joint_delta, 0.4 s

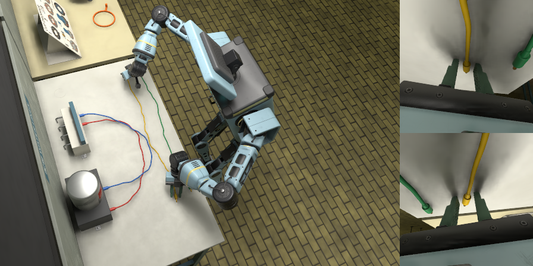R joints 120 68 -126 115 -129 83 -49, 437 -479 16, 16 -53 -83, 96 28 1, 30. L joints 108 45 -112 119 -125 98 -34, 443 304 16, 22 51 -83, -92 39 0, 30. Torso joints 439. Base. Camera 773 802 1725, -30 -40 -87, -91 40 13

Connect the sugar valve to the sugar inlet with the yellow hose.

R499499500499500499500470 L500499500499500499500470 B500500500
